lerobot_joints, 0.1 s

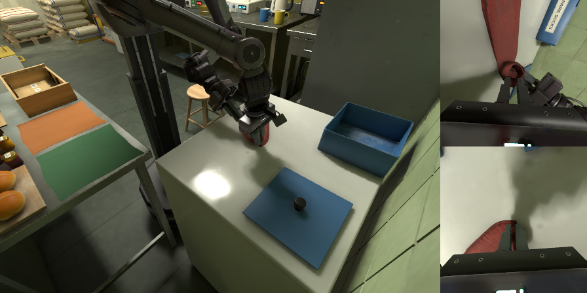R joints 82 -19 -128 36 -50 29 -28, 551 125 26, -2 21 -98, 10 -97 -21, 7. L joints 0 31 -67 112 69 -36 -63, 447 123 63, 88 10 -46, 41 32 86, 12. Torso joints 818. Base. Camera 921 -270 478, -62 41 -67, 57 82 -4
{"right_j1.pos": 82.0, "right_j2.pos": -18.8, "right_j3.pos": -127.6, "right_j4.pos": 36.0, "right_j5.pos": -49.7, "right_j6.pos": 28.7, "right_j7.pos": -27.6, "right_grip.pos": 6, "left_j1.pos": -0.1, "left_j2.pos": 30.5, "left_j3.pos": -66.7, "left_j4.pos": 111.8, "left_j5.pos": 69.3, "left_j6.pos": -36.0, "left_j7.pos": -62.8, "left_grip.pos": 11, "t1.pos": 818.2, "forward.pos": 0.0, "left.pos": 0.0, "turn_left.pos": 0.0}

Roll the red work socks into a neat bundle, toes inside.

{"right_j1.pos": 82.1, "right_j2.pos": -18.7, "right_j3.pos": -127.5, "right_j4.pos": 36.2, "right_j5.pos": -49.8, "right_j6.pos": 28.6, "right_j7.pos": -27.6, "right_grip.pos": 5, "left_j1.pos": 4.0, "left_j2.pos": 32.3, "left_j3.pos": -71.5, "left_j4.pos": 111.6, "left_j5.pos": 71.9, "left_j6.pos": -38.0, "left_j7.pos": -88.1, "left_grip.pos": 11, "t1.pos": 817.4, "forward.pos": 0.0, "left.pos": 0.0, "turn_left.pos": 0.0}
